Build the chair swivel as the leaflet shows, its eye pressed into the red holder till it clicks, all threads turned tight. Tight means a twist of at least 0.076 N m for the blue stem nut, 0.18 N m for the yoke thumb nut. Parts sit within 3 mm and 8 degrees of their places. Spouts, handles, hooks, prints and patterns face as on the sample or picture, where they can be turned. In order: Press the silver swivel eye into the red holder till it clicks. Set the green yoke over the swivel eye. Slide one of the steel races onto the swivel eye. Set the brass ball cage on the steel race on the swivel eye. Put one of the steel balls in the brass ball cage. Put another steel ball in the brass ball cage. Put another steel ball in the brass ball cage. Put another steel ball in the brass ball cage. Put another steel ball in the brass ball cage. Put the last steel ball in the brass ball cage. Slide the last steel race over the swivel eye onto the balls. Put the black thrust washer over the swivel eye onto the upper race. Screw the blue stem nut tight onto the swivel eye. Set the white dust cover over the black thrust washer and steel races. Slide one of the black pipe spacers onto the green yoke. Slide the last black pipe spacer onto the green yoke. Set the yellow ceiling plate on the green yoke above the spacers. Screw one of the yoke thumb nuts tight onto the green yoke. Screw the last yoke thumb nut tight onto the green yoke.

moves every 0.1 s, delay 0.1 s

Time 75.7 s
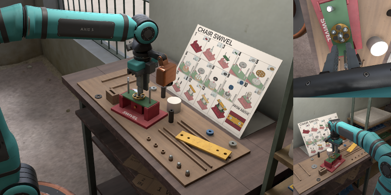C531 R500655525500600500566500575018

R519482450500476500503
R525509435500469500500
R526524432500467500500
R526532432500467499500
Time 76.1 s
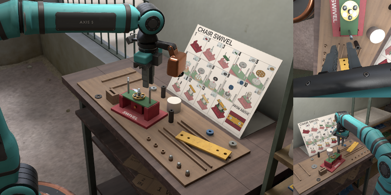C531 R505649511500600500546500589021

R526535432499467499500
R525536432499467499500
R525537433499468499500
R523537437499470499503
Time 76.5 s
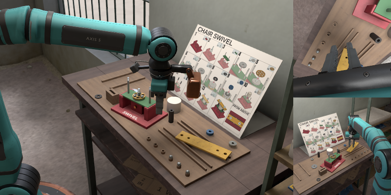C531 R514660487500600501507499600021

R521535443499472499500
R516531455499478499500
R511524469499485500500
R505514483499492500500
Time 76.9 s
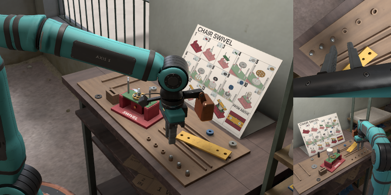C531 R522673467500600501474499596024

R502506493
hold
hold
hold
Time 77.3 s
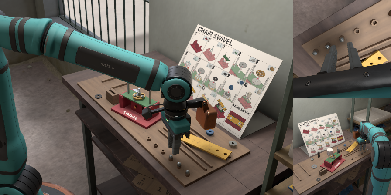C531 R524677463500600500467500594024

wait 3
R498498501
hold
hold
R499499500
hold
hold
R499507500
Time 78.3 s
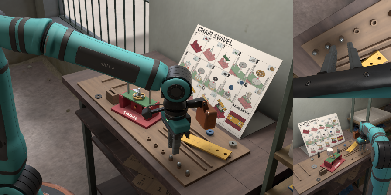C531 R524677463500600500467500594024

R498514500500500500497
R498518500
R498516500
R498510500
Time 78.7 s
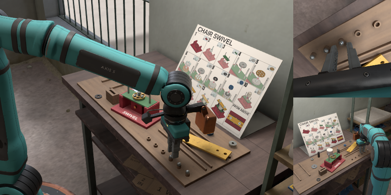C531 R523682463500600500467500594021

hold
hold
R499499500500500499488
hold
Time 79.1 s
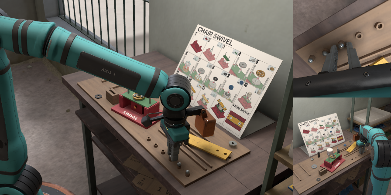C531 R523684463500600500467500594019

hold
R499498500500500500497
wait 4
R497487506
R494475513
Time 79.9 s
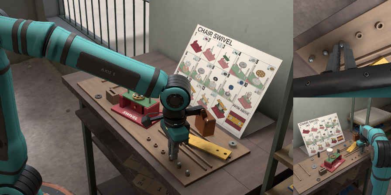C531 R523683463500600500467500594010

R490463526
R486458537
R483456548
R480456553
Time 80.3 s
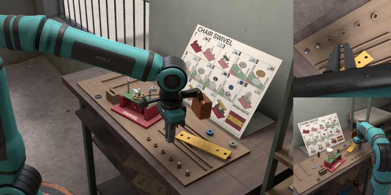C531 R520671473500600500467500594010

R479457556
R479458557
R479459558501501500500
R479460559
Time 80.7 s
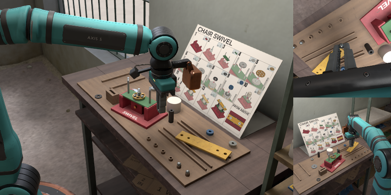C531 R514656493501600499467501594010

R478463561
R477469562
R477485563
R478503561501501501500
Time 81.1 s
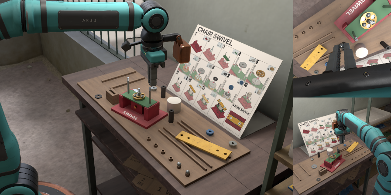C531 R506644514501600499468501595010

R483525549
R489540533
R493542516
R497534507
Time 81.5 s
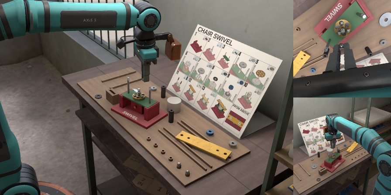C531 R501653530500600500468500595010

R498519502
R499508500
hold
hold
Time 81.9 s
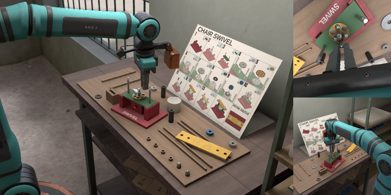C531 R501660531500600500468500595010

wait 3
R499501500
R499504500
R499510500
R499514499
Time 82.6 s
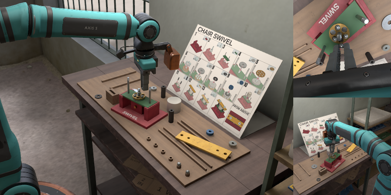C531 R501662531500600500468500595010

R499514499
R499510499
R499506500
hold
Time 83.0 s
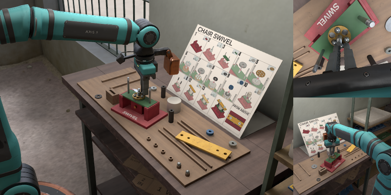C531 R501667531500600500468500595010

hold
hold
R499498499500500500508
hold
hold
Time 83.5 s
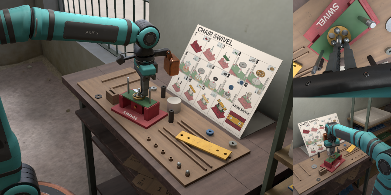C531 R501667531500600500468500595016

R499499500
R499497500
R500485499
R500469497
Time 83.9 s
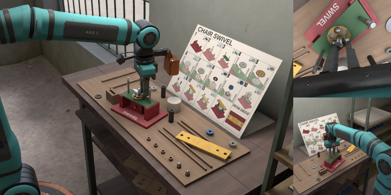C531 R501667531500600500468500595018

R503451490500499500500
R506442479500498500500
R512450461500496500500
R517467445500494500503
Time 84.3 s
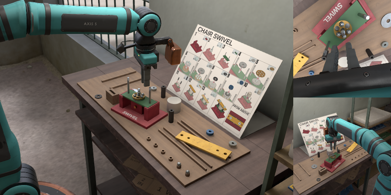C531 R502652528500600500467500595018

R521492435499493500500
R523511431499493500500
R523525431499493499500
R523532431499493499500
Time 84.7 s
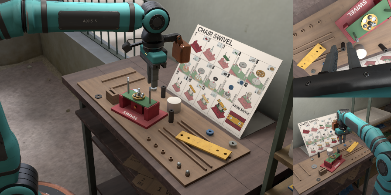C531 R509646507500600501460499592021

R522535432499493499500
R522535433499493500500
R522536433499493500503
R522536434499493500500
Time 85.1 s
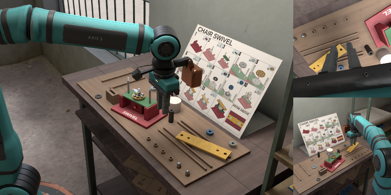C531 R517658484500600501453499588021

R520536437499494500500
R518534443499494500500
R513530456499495499500
R509523469
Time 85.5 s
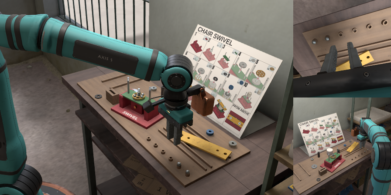C531 R524670461500600501446499584024

R504514484
R501506493499499500500
hold
hold
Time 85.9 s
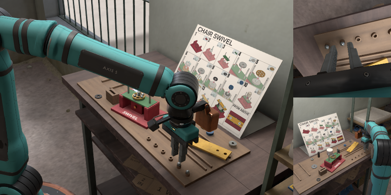C531 R527677453500600500444500583024

hold
R499507500
R499515500500500500497
R498519500
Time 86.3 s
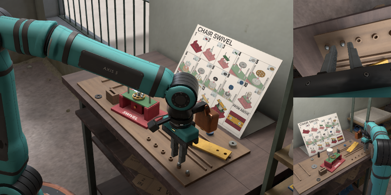C531 R527678453500600500443500582023

R498516500
R498509500
R499504500
hold
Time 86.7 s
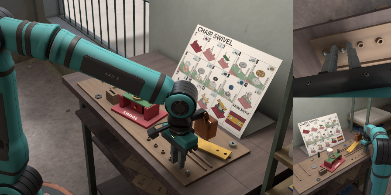C531 R526684453500600500443500582021

R499499500500500499488
hold
hold
R499499500500500500497
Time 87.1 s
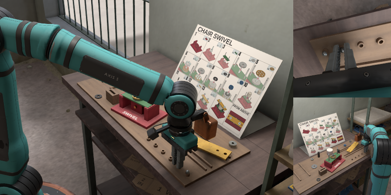C531 R527684453501600500443500582010

hold
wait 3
R497486504500499500500
R494474510500497500500
R487464525500493500500
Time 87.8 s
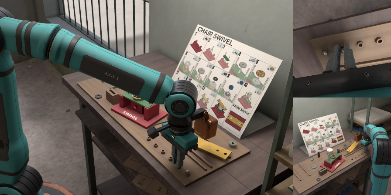C531 R526682454500600500443500582010

R480462539500488500500
R474465552500484500500
R471470559500481500500
R469476563500480500500
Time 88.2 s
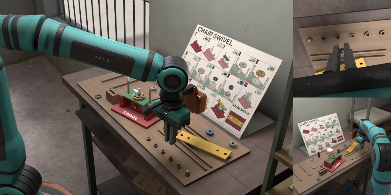C531 R519668471500600499429501570010

R469479565501480500500
R468481565501480500500
R468483566501480500500
R468485566501479500500
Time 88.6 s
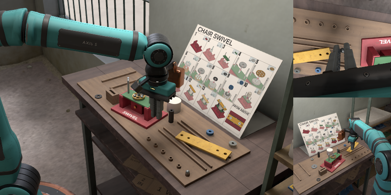C531 R509662491501600499415501553010

R468487566501479501500
R470491562501481501500
R472496556501483501500
R479503543501487500500
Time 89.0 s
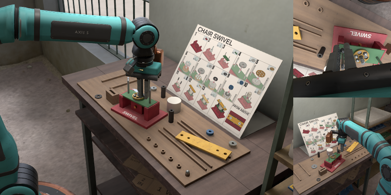C531 R499658514500600499405500531010

R485508530501491500500
R492507516501495500500
hold
hold
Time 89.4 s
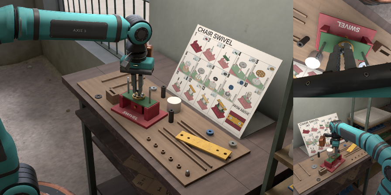C531 R494660524500600500402500520010

hold
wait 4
R500500499
hold
hold
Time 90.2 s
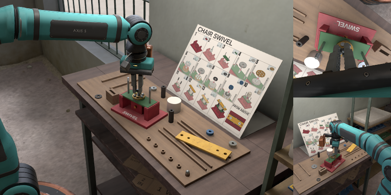C531 R495661524500600500402500520010

hold
R498500499
R498503499
R498509499
R499514500
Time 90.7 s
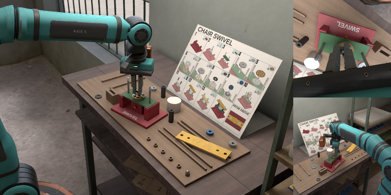C531 R494662524500600500402500520010

R500514500
R500511500
hold
hold
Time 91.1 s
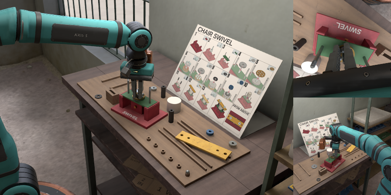C531 R495667524500600500402500520010

hold
hold
R499499499500500500508
hold
hold
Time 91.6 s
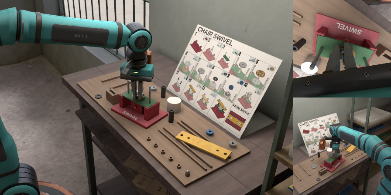C531 R495667524500600500402500520014

R499499500
R499491499
R500477498
R503461492500502500500
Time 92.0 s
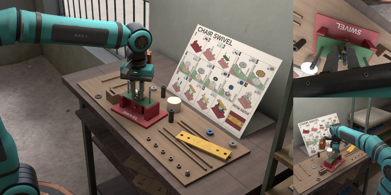C531 R494666524500600500402500520018

R508448482500505500500
R516452466500510500500
R524468449500514500500
R530491437500517500503
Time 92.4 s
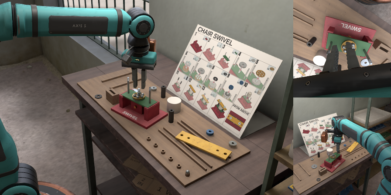C531 R497651518500600500403500526018

R532510432499519500500
R532522432499519500500
R532527433499519500500
R532529433499518500500
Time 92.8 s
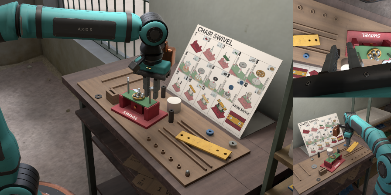C531 R508651496500600501411499546021

R532529432499518499500
R532530432499518499503
R532530433499519499500
R531530436499518500500
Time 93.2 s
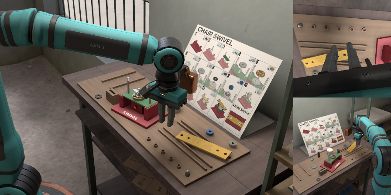C531 R519662472500600501424499564024

R528530440499517500500
R524527449499514500500
R517524461499510499500
R510517476499506499500
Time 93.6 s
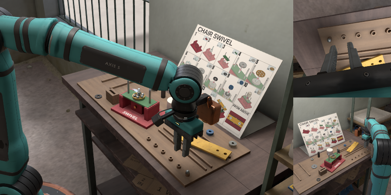C531 R531673449500600501440499580024

R504509488
R501503496499501500500
hold
hold
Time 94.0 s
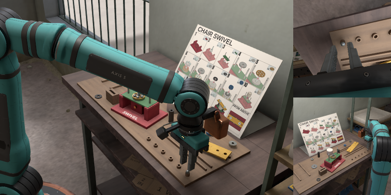C531 R533677445500600500443500582024

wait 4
R498498500
hold
hold
R498507500
R498515500500500500497
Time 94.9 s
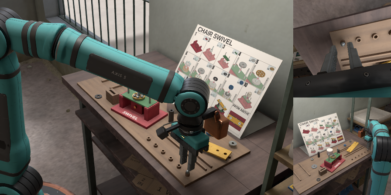C531 R532677445500600500443500582024

R498519500
R499515500
R498509500
hold
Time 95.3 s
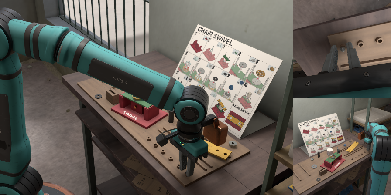C531 R532683445500600500443500582021

hold
R499498500500500499488
hold
hold
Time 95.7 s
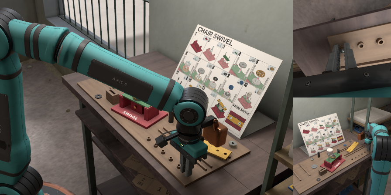C531 R532684445500600500443500582010

R499499500500500500497
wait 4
R497486504500502500500
R494474510500505500500
R487462524500510500500
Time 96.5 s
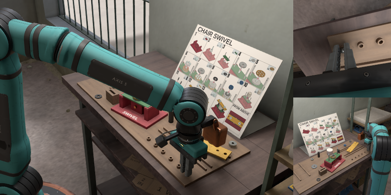C531 R532683445500600500443500582010

R480461538500516500500
R475463550500521500500
R471467557501524500500
R469472561501526500500
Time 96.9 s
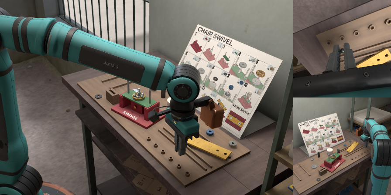C531 R527670456500600499458501591010

R468475563501527500500
R468478563501527500500
R468479564501527500500
R468479564501528500500
